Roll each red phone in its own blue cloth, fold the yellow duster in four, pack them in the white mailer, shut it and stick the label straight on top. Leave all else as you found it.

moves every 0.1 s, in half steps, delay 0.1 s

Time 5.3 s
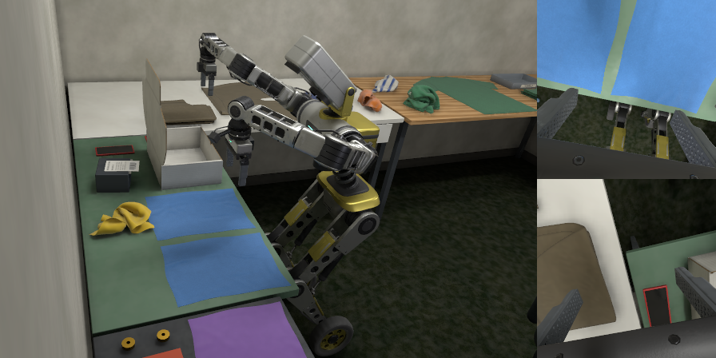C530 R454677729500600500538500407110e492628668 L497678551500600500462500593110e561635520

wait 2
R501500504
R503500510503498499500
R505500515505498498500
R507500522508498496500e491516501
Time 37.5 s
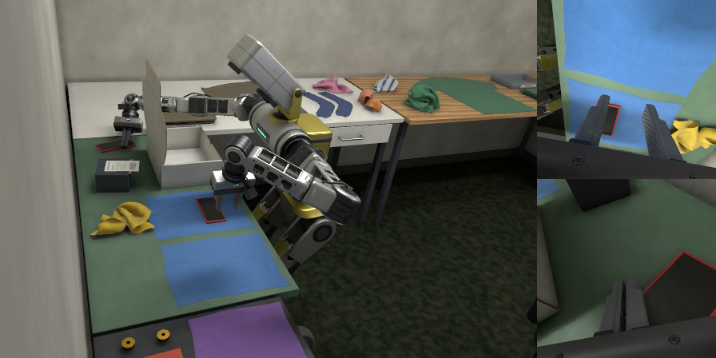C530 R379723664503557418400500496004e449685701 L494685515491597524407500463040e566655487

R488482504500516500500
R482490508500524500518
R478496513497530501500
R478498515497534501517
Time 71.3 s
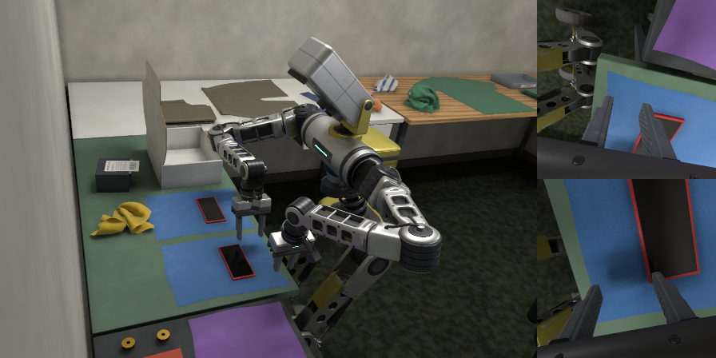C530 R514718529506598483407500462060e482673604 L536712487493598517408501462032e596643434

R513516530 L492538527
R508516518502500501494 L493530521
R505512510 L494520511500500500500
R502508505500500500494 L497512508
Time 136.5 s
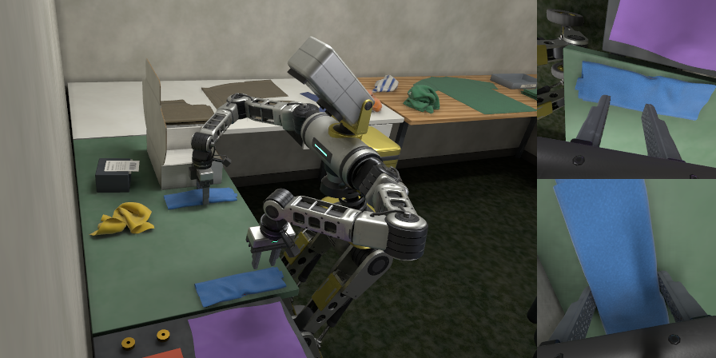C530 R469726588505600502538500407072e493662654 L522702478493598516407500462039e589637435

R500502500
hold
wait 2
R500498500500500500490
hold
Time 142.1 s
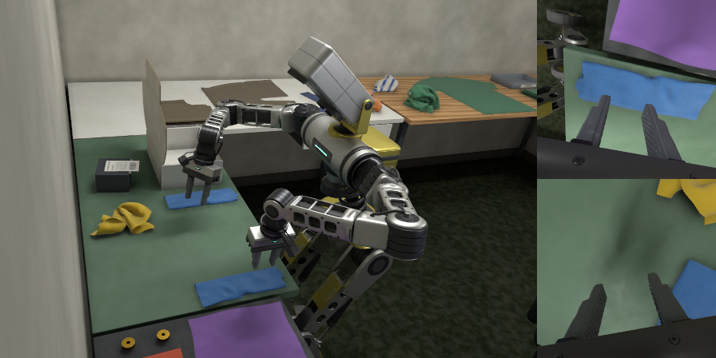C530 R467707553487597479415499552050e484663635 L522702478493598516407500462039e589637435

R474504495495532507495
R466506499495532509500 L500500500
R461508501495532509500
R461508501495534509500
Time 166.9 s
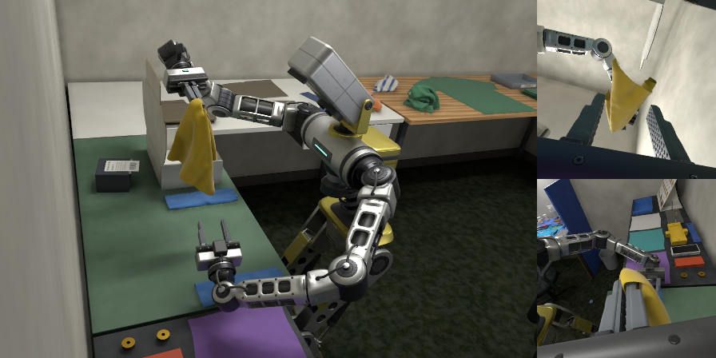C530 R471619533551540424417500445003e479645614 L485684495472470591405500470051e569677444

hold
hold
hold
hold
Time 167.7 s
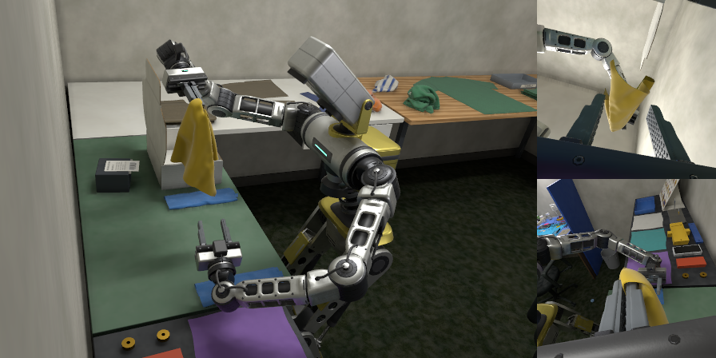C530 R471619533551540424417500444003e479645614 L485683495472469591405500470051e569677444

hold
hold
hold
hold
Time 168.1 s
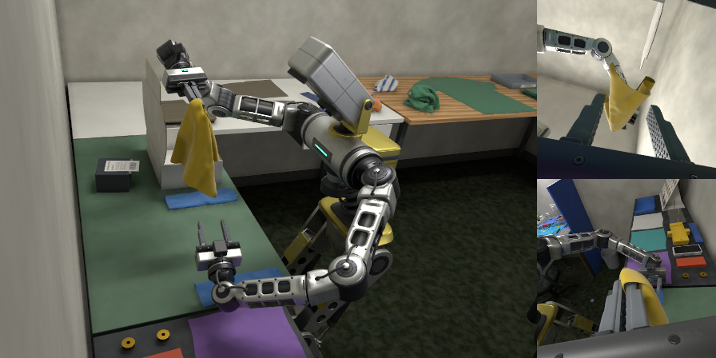C530 R470619533551540424417500444003e479645614 L485683495472469591405500470051e569677444

hold
hold
hold
hold
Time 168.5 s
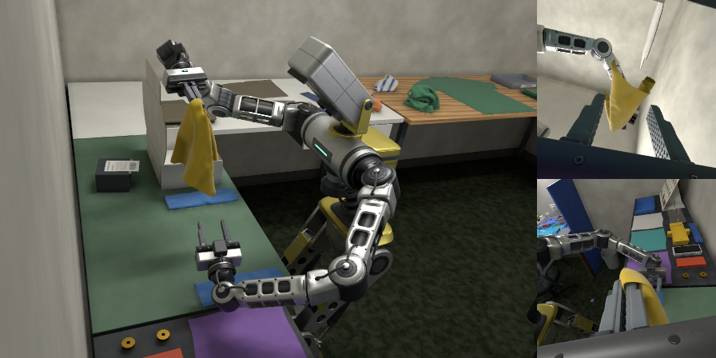C530 R470619533551540424417500444003e479645614 L485683495472469591405500470051e569677444

hold
hold
hold
hold
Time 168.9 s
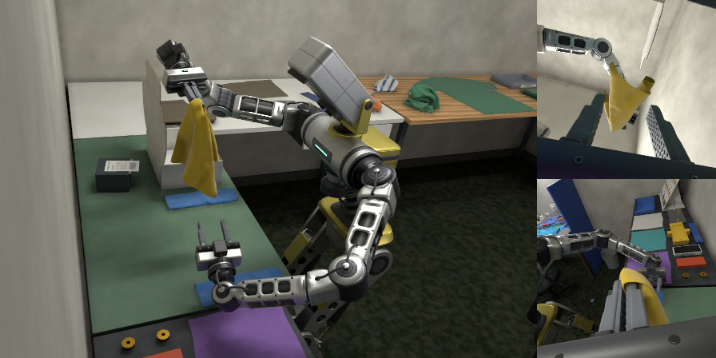C530 R470619533551540424417500444003e479645614 L485683495472469591405500470051e569677444

hold
hold
hold
hold
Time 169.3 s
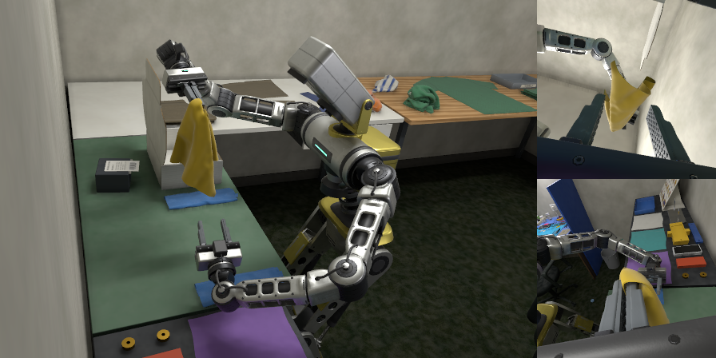C530 R470619533551540424417500444003e479645614 L485683495472469591405500470051e569677444

hold
hold
hold
hold
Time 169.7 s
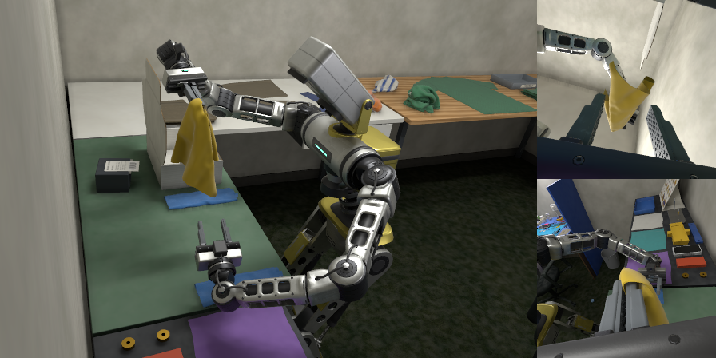C530 R470619533551540424417500444003e479645614 L485683495472469591405500470051e569677444

hold
hold
hold
hold
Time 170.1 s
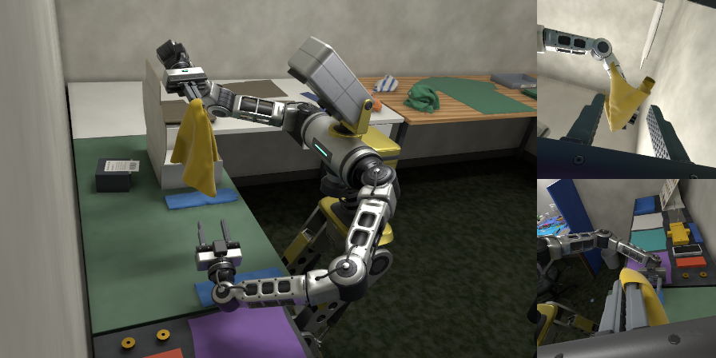C530 R470619533551540424417500444003e479645614 L485683495472469591405500470051e569677444

hold
hold
hold
L501502509500504500500
L503504520502508501497
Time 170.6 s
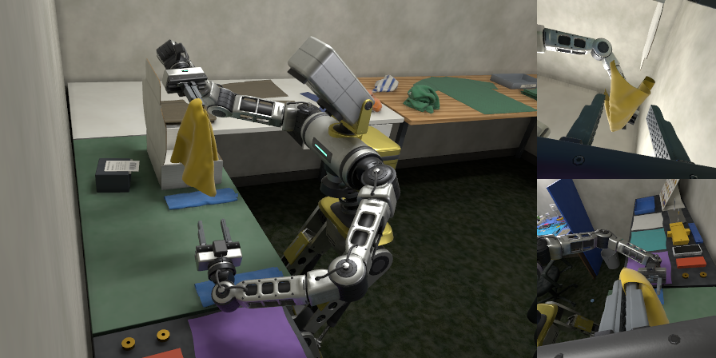C530 R471619533551540424417500444003e479645614 L485683495472469591404500471051e569677444

L504506536504512501500
L507506547504514501500
L505502551504514501500
L503498550502512501500
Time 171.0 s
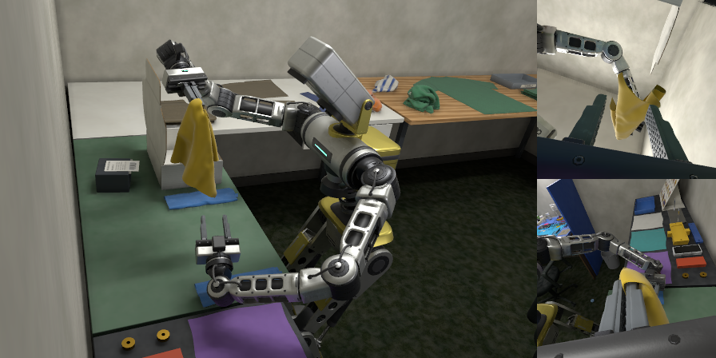C530 R470619533551540424417500444003e479645614 L486685504481467592402500480048e565679446

L500492542
L497488537500502500500
L494484534e489494502
L494484534e489492502
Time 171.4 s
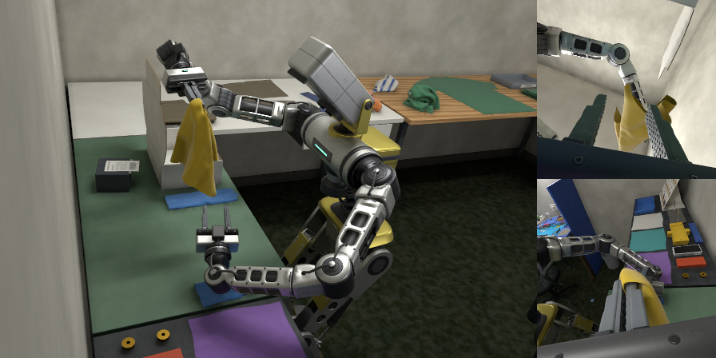C530 R471619533551540424417500444003e479645614 L486683513485466593401500484048e562680448

L495486532
L496488530
L495490521
L498494512
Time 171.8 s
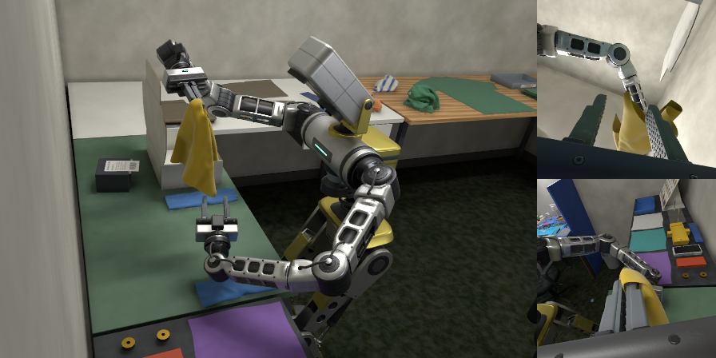C530 R471619533551540424417500444003e479645614 L485680520485466593401500484048e560679449

L500498506
hold
L500500500
hold
L499500502500500500493
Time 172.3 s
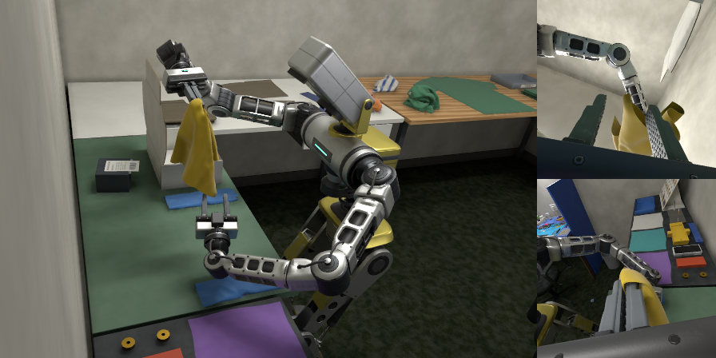C530 R470619533551540424417500444003e479645614 L485679521485466593401500484048e560679449

L497500516
L496502530
L496502524
hold
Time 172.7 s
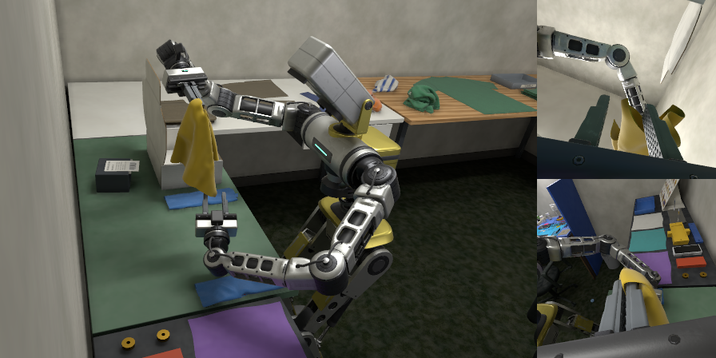C530 R470619533551540424417500444003e479645614 L484679524485466593401500484041e559680451

hold
hold
L502500501500500500494
hold
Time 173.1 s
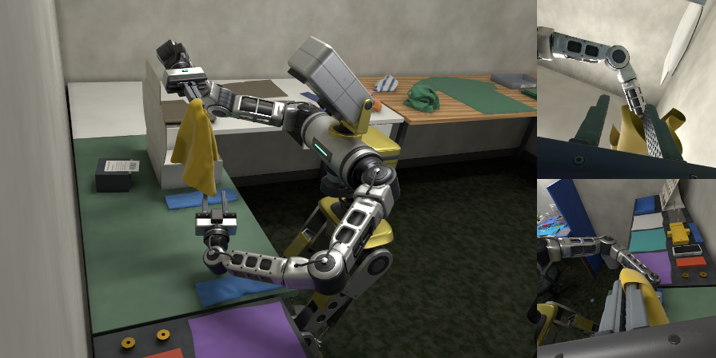C530 R470619533551540424417500444003e479645614 L484679525485466593401500484041e558680451

L500500500500500500495
hold
L500500500500500500494
hold
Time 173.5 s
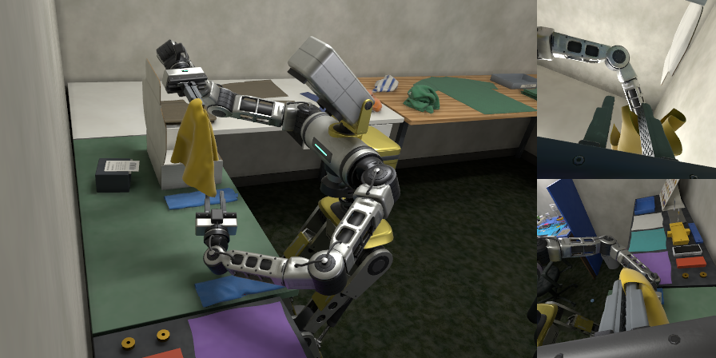C530 R470619533551540424417500444003e479645614 L484679525485466593401500484024e558680451

L500500500500500500494
hold
L500500500500500500494
hold
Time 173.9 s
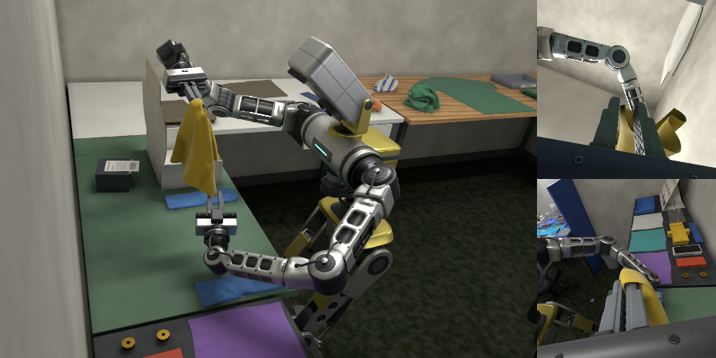C530 R470619533551540424417500444003e479645614 L484679525485466593401500484012e558680451

L500500500500500500497
hold
L500500500500500500497
hold
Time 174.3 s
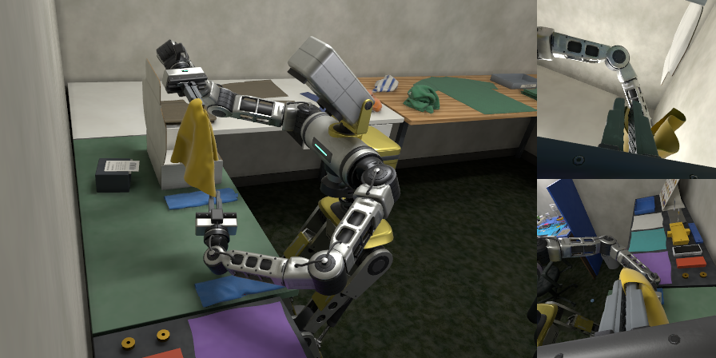C530 R470619533551540424417500444003e479645614 L484679525485466593401500484002e558680451

hold
hold
L500500500500500500497
hold
hold
L500500500500500500504
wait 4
R499504502502500501500 L501494496498500499500
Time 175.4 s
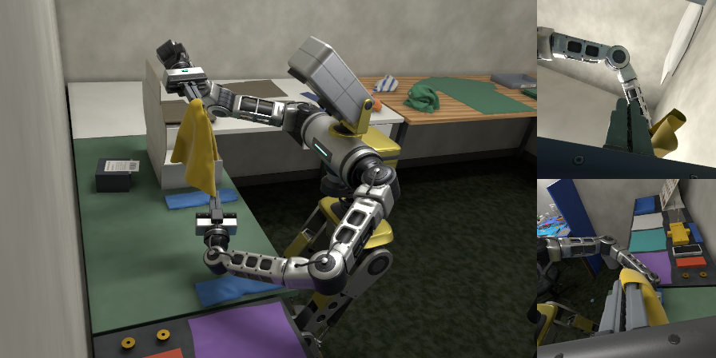C530 R470619533551540424417500444003e479645614 L484679525485466593401500484002e558680451

R501508504503502503500 L502486494494498498500
R503514510505502504500 L504474489487494495500
R505520515507504505500 L505466485480492495500
R507526517511504506500 L507456481475492493500
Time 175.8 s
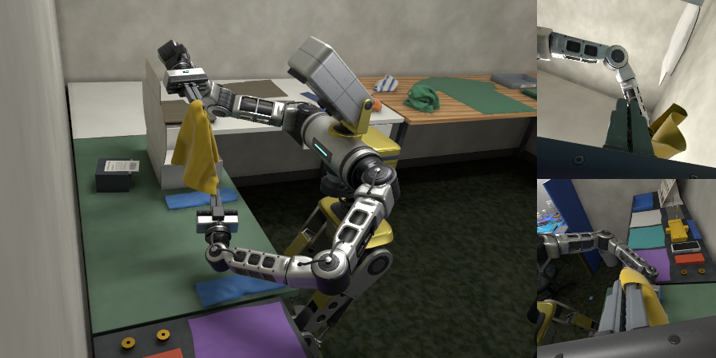C530 R471620534550543425417500445003e479645615 L484676524482471594402501482002e560677448

R508530520513504507500 L508448477473490492500e531424462
R509534522513506507500 L507444475471490492500
R506534524513506507500 L508444473471490492500
R506532524513506507500 L509444474469490491500
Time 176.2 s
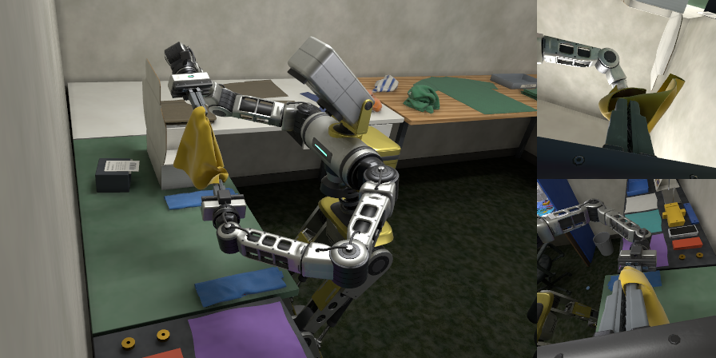C530 R472627538545551427414501448003e479647621 L486665519474491596403502475002e567662440

R507532522512506508500 L509444474469488491500
R508534520512506508500 L509444476471490492500
R508534520513506507500 L505444479471490492500
R510536514513506505500 L503444486470492489500
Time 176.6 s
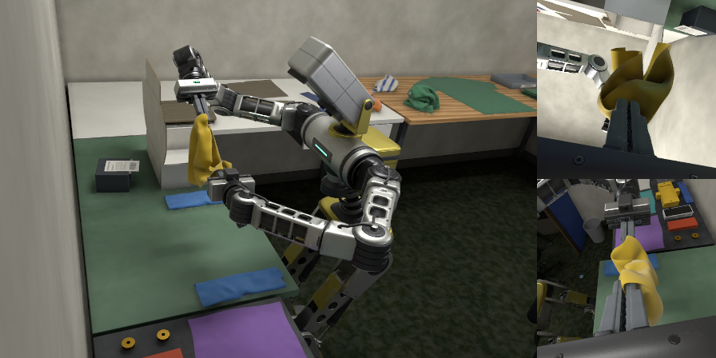C530 R474634543538560429412500453003e480649628 L488653513467515593406501466002e574646437

R511538510514506507500 L502444494470496489500
R511542506514506507500 L498444499470498489500e490422522
R512544502513506507500 L494444504469498487500
R515544501513506505500 L493444508469498487500
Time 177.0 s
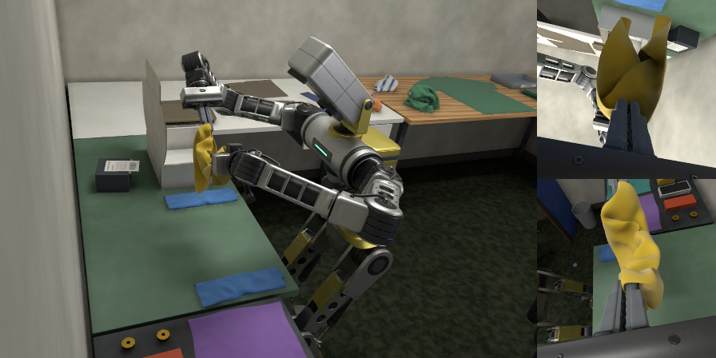C530 R476642545531569435410500457003e481651632 L488641511466538586407500463002e574630440

R512542502513506505500 L493444508471500487500
R513544500514506507500 L493444508470500489500
R513542500513506507500 L495444509470500489500
R513538500511506504500 L495450507474500489500
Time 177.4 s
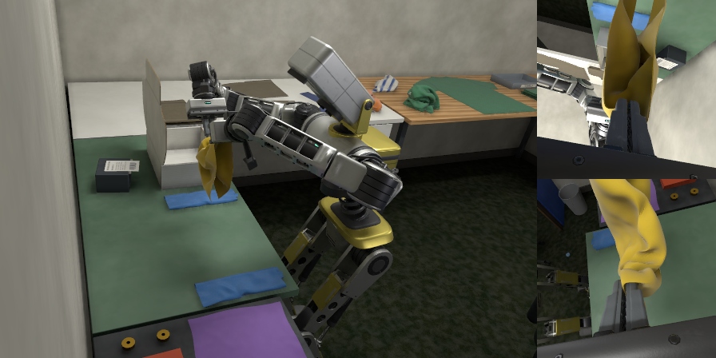C530 R479652545525576441408500461003e482652634 L487629513470560574407500463002e569615448

R508530501509506503500 L496460505480500491500
R506522500508504503500 L497472503485500495500
R504514499506502502500 L499482504491500497500
L499492502
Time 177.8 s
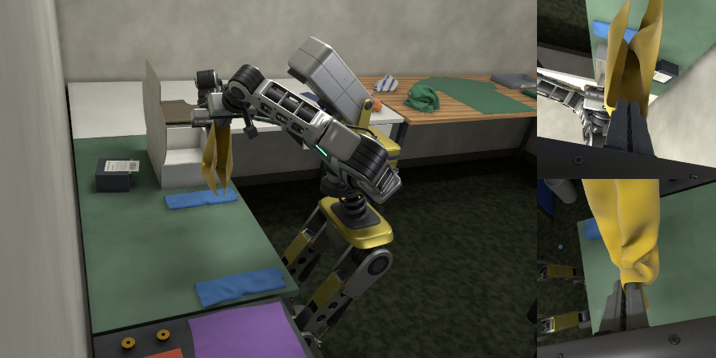C530 R481659545521581445406500465003e482653635 L486620514474573563407500463002e564605458

hold
hold
hold
hold
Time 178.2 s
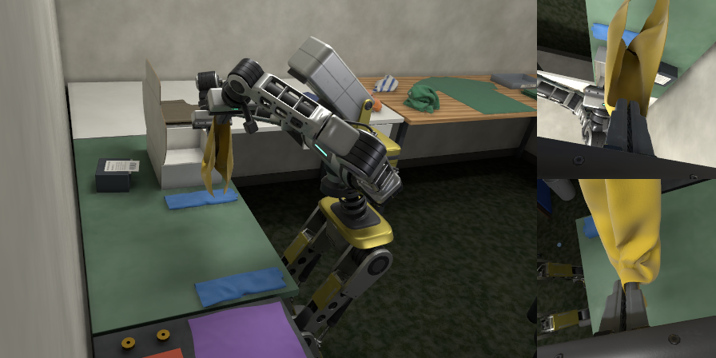C530 R482660545520582446406500465003e482653634 L486619514475574562407500463002e563605459

hold
hold
hold
hold
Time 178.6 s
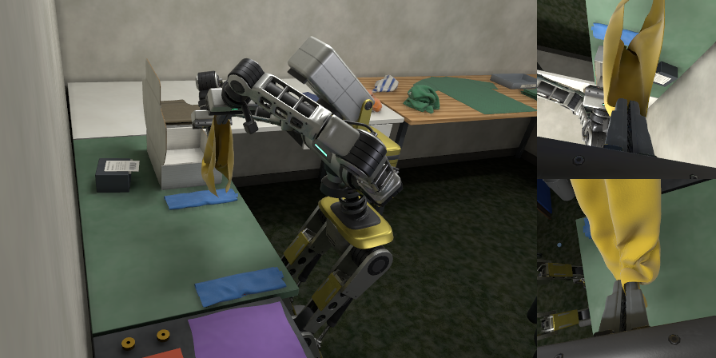C530 R481660545520582446406500465003e482653634 L486619514475574562407500463002e563605459

hold
hold
hold
hold
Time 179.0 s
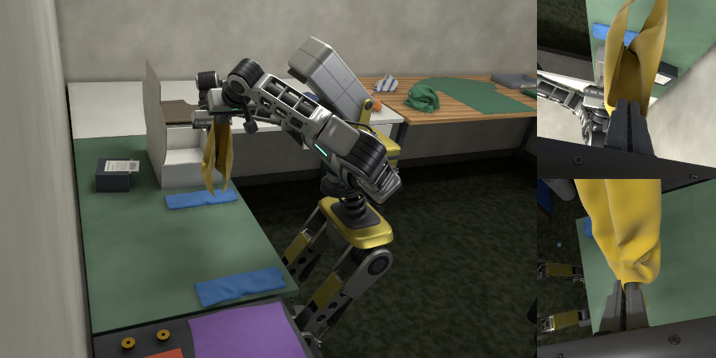C530 R481660545520582446406500465003e482653634 L486619514475574562407500463002e563605459

hold
hold
hold
R500500500500502500510
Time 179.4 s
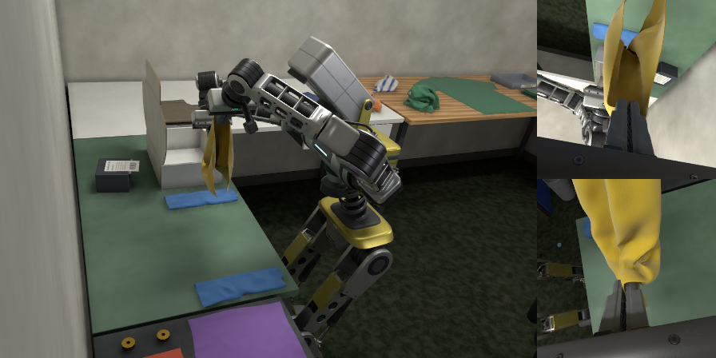C530 R481660545520582446406500465003e482653634 L486619514475574562407500463002e563605459

R500500500500502500506
R499500502500500500511
hold
R500500500
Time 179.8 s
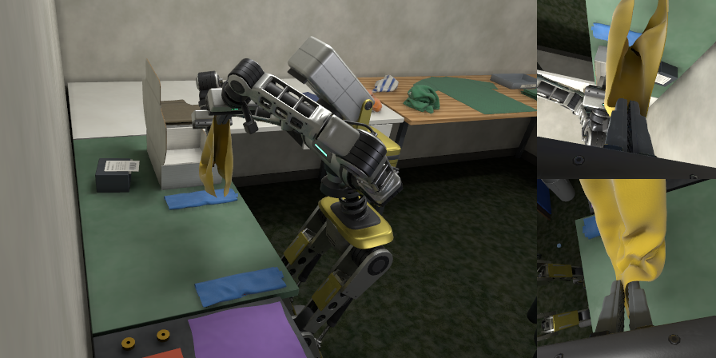C530 R481660545520582446406500466013e482653635 L486619514475574562407500463002e563605459

hold
R500500500500500500513
R499498504
R498496512500500500503
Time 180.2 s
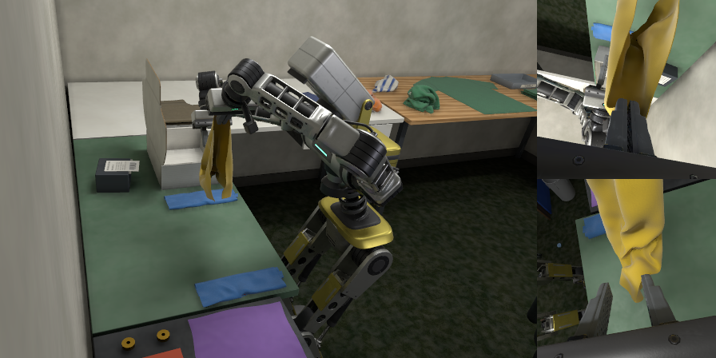C530 R481660545520582446406500466037e482653635 L486619514475574562407500463002e563605459

R496494522
R494492528498500499500 L500498500
R493494525492500499500 L499496497
R496500518486502497500 L500494494
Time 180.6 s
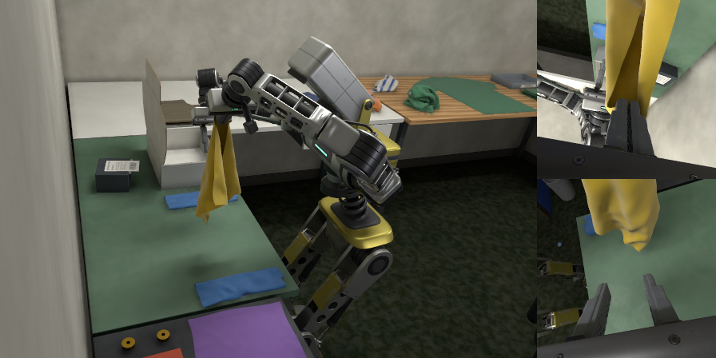C530 R481658549520582446406500466040e484653638 L486618514475574562407500463002e563605459

R500508506479502493500 L501490490e508492503
R504512495472502490504 L502484488502498501500e508492503
R505514491467504490500 L502482488
R503516491467504490503 L503484486502500501500
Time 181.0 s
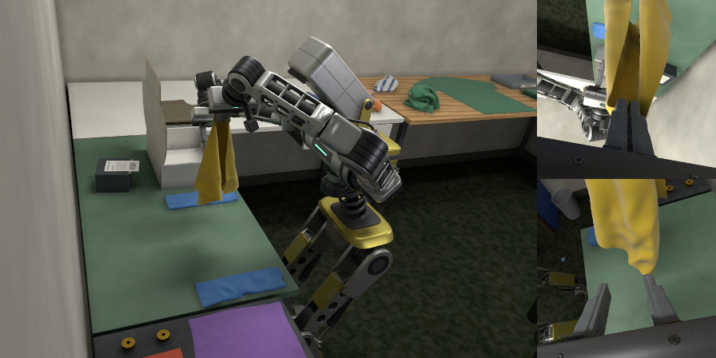C530 R481660551523571434406499467042e488658646 L486616513475574563407500462002e564603459

R504516489468502489500 L503484486
R504516489468502489500e530530534 L503484486502500501500
R503516491467502490500e531528532 L502484488
R505514493467504490500 L503484486502500501500
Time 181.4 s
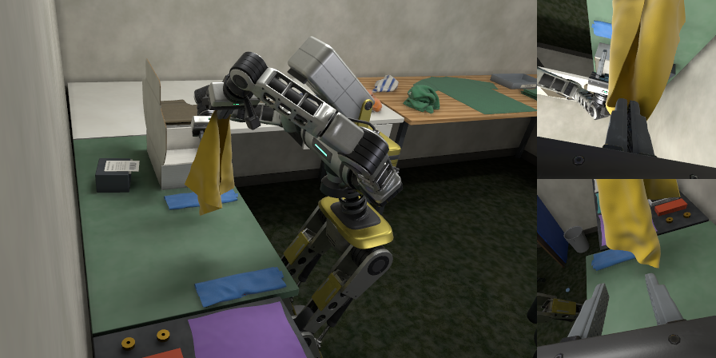C530 R481663549526551418405499470045e494666653 L487613510474573564407500462002e564603459

R503514492468504489503 L503484486502500501500
R503514492468502489504 L501484485
R503514492467502490500 L500484487502500501500
R502514494467504490500 L502484488
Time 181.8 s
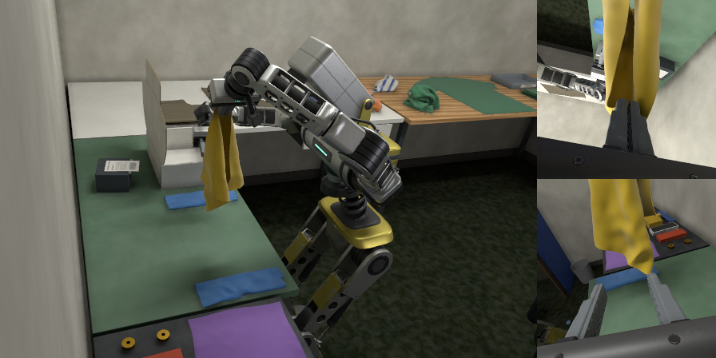C530 R482666547527527408404499472049e500673658 L487609506474572564407500462002e564603460

R504512495469504491500 L502484488
R504512495471504492500 L502486488502500501500
R501510496479502493500 L501490492
R499506497487502495500 L502494494
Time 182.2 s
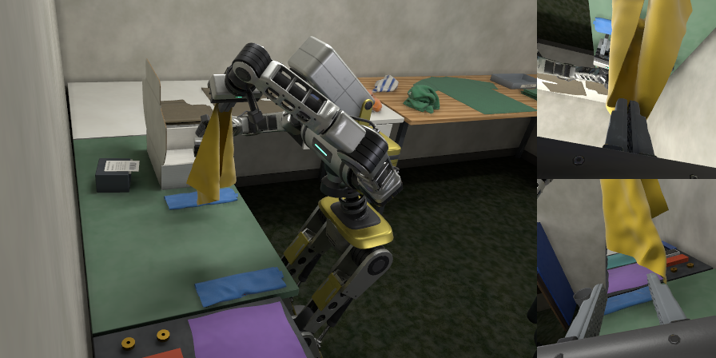C530 R483669546525503403403499475049e506683659 L488606504474571565407500463002e564603460

hold
R500502500498500499500
R500500500
hold
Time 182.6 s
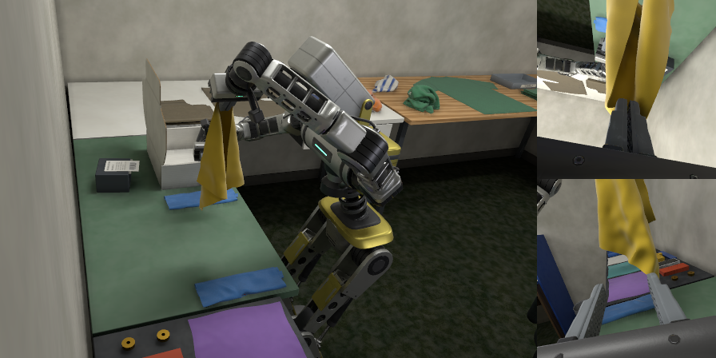C530 R482670546524497403403500476049e508686658 L488605503474571566407500463002e564603460

hold
hold
hold
hold
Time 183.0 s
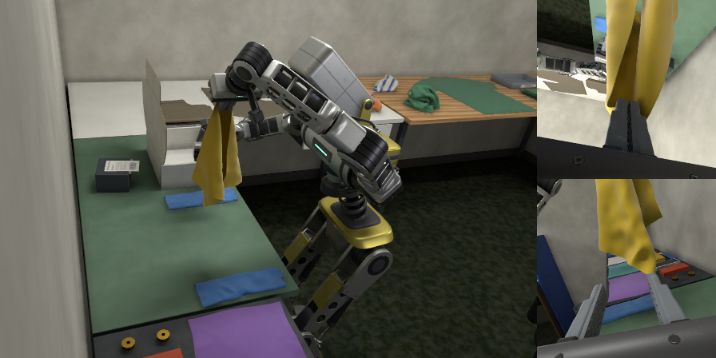C530 R483670546524497403403500476049e508687658 L488605503474571566407500463002e564603460

hold
hold
hold
hold
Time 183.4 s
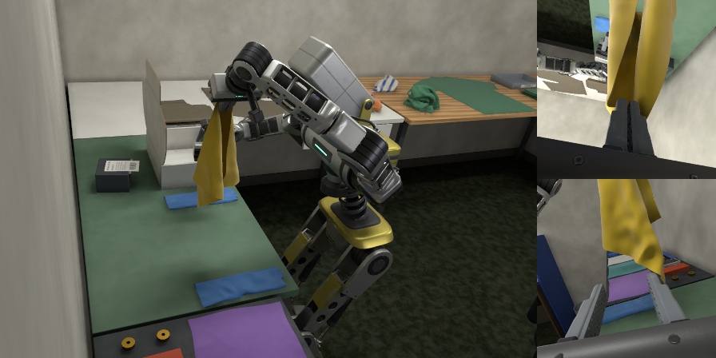C530 R483670546524497403403500476049e508686658 L488605503474571566407500463002e564603460

hold
hold
hold
hold
